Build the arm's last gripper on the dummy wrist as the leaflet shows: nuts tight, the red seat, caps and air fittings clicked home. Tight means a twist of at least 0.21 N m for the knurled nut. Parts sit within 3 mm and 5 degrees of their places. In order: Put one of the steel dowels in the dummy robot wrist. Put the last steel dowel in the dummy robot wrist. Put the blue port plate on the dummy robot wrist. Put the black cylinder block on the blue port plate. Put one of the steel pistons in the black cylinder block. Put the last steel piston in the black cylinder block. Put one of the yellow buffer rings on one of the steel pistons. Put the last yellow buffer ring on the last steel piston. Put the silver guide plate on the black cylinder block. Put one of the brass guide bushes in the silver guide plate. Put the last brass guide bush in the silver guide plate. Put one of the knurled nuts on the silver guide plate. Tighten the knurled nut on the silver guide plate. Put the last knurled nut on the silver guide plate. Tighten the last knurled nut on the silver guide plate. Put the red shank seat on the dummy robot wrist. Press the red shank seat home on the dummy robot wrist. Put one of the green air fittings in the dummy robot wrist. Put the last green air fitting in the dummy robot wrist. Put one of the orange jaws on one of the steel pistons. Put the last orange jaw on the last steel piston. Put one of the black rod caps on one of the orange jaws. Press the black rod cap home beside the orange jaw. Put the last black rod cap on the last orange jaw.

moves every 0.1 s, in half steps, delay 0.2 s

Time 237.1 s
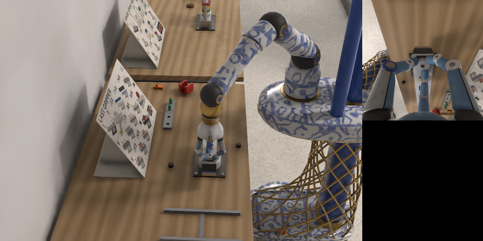C537 R522788586500600500418500557021t500481645i519505645m488513645e574691639

hold
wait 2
Rt500512494i480496490m512484491
Rt500501500i498500500m501498500
Rt500499500i501500500m499500500
Rt500499500i501501500m499500500
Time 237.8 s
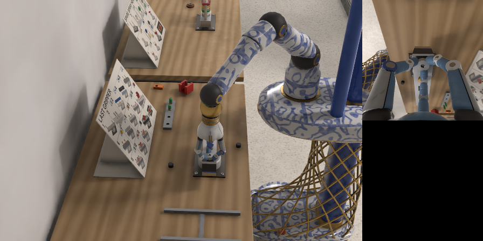C537 R522788586500600500416500554021t500481645i518506645m487512645e574691639

R500500500t500499499m498500499
Ri500501500
Rt500499500i500501500
Ri500501500
hold
Rt500501500
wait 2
R500478500t500495500i504504500m494502501
R500456502t500488500i509508500m488504501
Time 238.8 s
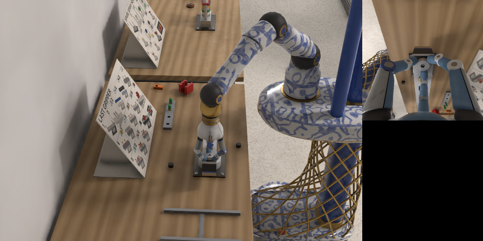C537 R522788586500600500416500555027t500479646i521507646m484513645e574691639

R499436504t500483501i513511501m483507501
R499428510t500482501i515511501m482508501
R495430538500502500500i511508500
R491442568i506505500
R489470592500502498500
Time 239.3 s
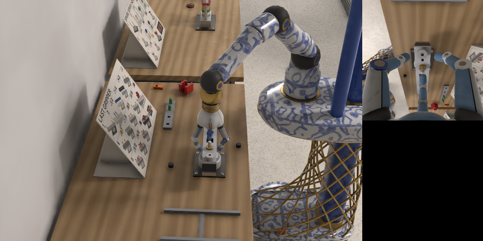C537 R522774588500600500416500555064t500459647i535519647m466521647e577687642

R486498602502502499500t500499500
R484518603502502500500
R486526604500502500500
R486528604
R486526604502504499500
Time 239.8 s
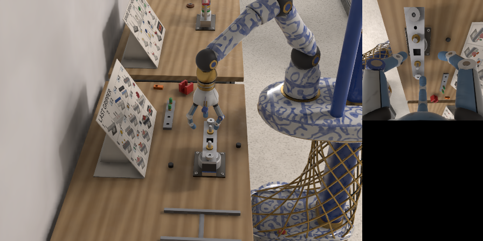C537 R519771613500600500417500556073t500456647i539522647m462523647e580677655

R486526604
R486528604
R486526604500502500500
R486526604
R486526602502502500500
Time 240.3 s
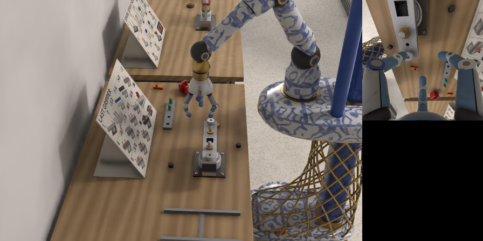C537 R515779641500600500419500558073t500455647i539522647m462523647e580674666

R486528602502502500500
R486528604
R486526604500502500500
R486526604500504500500
R486528602
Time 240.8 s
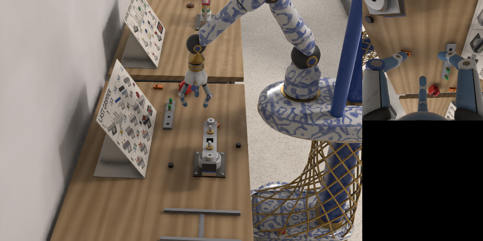C537 R511786668500600500420500559073t500455647i539522647m462523647e576674675

R486528604502502500500
R486526604502502500500
R486526604
R486526604502502500500
R486528602
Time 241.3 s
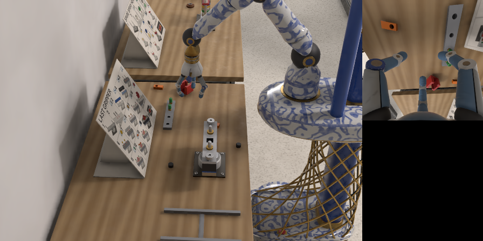C537 R507793696500600500421500561073t500455647i539522647m462523647e569677685

R486526602500502500500
R487526600500502500500
R486524596501502502500
R488522581501502502500
R491518566
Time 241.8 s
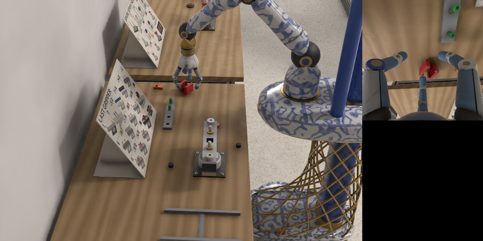C537 R503801723501600499422501562073t500455647i539522647m462523647e561685698

R493512550502502500500
R495508534
R498504516
hold
hold
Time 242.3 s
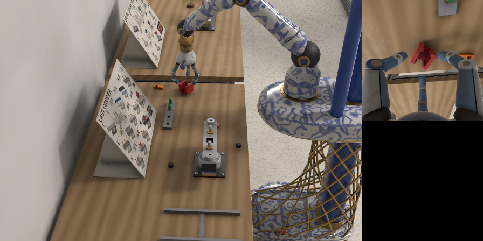C537 R501805737500600500423500564073t500455647i539522647m462523647e557691706

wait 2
R498508500t500502500i497498500m503498500
R496516499t500510498i488493497m512492497
R494524499t500503499i496498499m503497499
R494528499t500499500i501501500m498501500
R496526499
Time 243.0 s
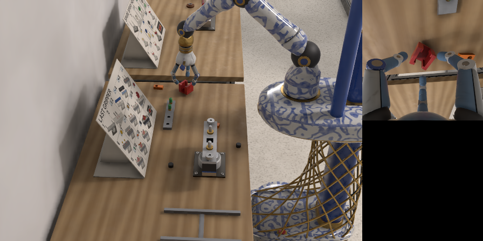C537 R501806737500600500423500564065t500459646i535520646m465520646e557692707

R500520500t500498501i503502501
R500514500
R500508500
R500504500
hold
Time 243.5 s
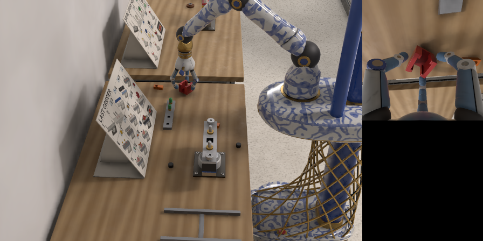C537 R500812737500600500423500564068t500458647i536521647m464521646e554696708

hold
Rt500503500i498499500m502499500
Rt500508500i493496500m507496500
Rt500512500i490494500m510494500
Rt500511500i491494500m510494500
Rt500503499i496498499m503498499
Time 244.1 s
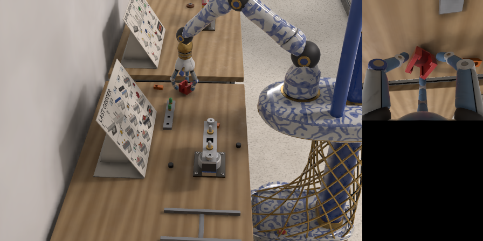C537 R500813737500600500423500564063t500461647i534520647m466520646e554696708

Rt500506497i490494496m509495496
Rt500511495i484491493m515492494
hold
Ri486493495
Rt500510497
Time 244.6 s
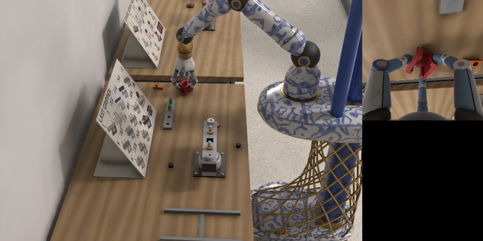C537 R500813737500600500423500564051t500467646i529516646m470517646e554696708

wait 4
R500496500
hold
hold
hold
R500478498
R501456494
R506440477500494500500
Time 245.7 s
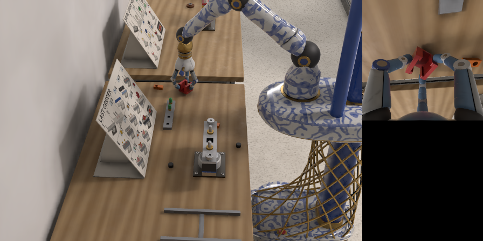C537 R500813737500600500423500564051t500467646i529517646m470517646e554696708

R509436455498490500500
R513442425498488500500
R518452405500486500500
R518462395500484500500
R519466391499484498500
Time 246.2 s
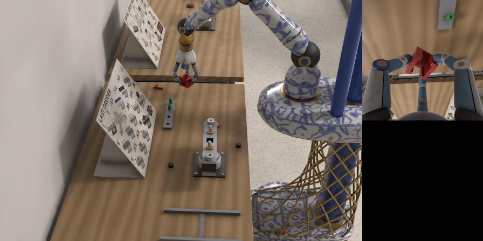C537 R502799728499600500419500559051t500467646i529517646m470517646e561686701

R519470391499486498500
R520472389500486500500
R522472390500486500500
R521470392499486498500
R519470391499484498500
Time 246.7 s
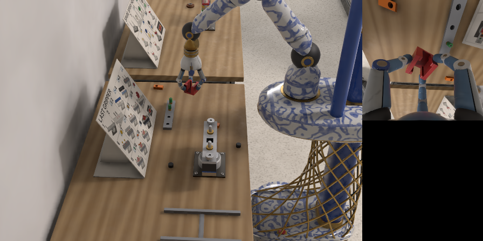C537 R507790699499600500412499547051t500467646i529517646m470517646e571676688

R519472391498484500500
R519472391498486500500i485493495m515494495
R519470391498486500500
R519470393500486500500
R519472391500484500500
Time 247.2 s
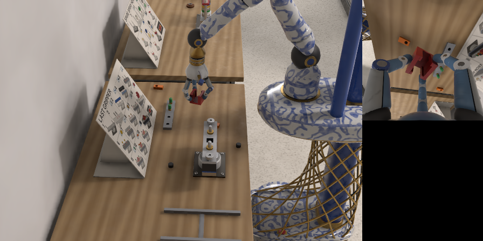C537 R512782670499600500406499534051t500467646i529517646m470517646e579672679

R519472391498484500500
R519472391499486498500
R519472393500486498500
R519474391500484500500
R519480393498484500500
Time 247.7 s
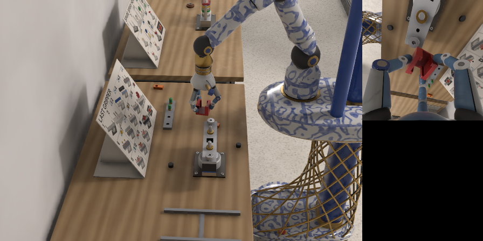C537 R518775641500600500402500521051t500467646i529517646m470517646e582671670

R519492400498486500500
R513516423498490500500
R508538451498492501500
R503542478
R501534494
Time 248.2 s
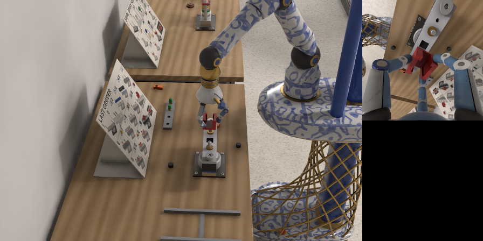C537 R523772614500600501400500509051t500467646i529517646m470517646e580675661

R500518500
R500504502500500500500
hold
R502498500
hold
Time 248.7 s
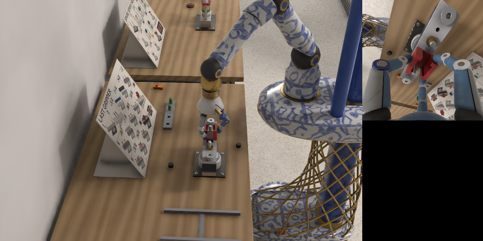C537 R523780611500600500400500507051t500467646i529517646m470517646e578677658

hold
hold
R500502500500498500500
R500506500500496502500
R500508500
R500508498
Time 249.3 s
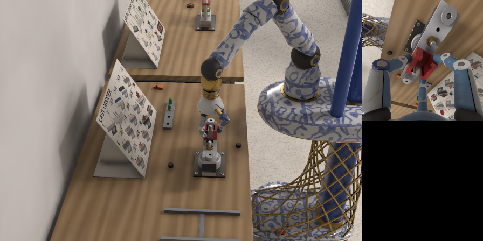C537 R523780611500600500400500506051t500467646i529517646m470517646e578677658

R499510498
R498510500
R500510502
R501510502
R500508500
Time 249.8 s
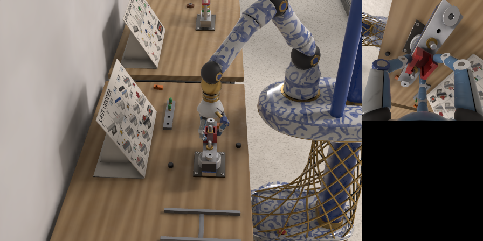C537 R523783611499600500400499505051t500467646i529517646m470517646e577678657

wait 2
R500502500t500504499i492497498m508497498
Rt500499500i499500500m500500501
Ri501500500m499500500
Rt500498500i501500500m499501500
Rt500498500i501501500m499501500
Rt500497500i502501500m498502500
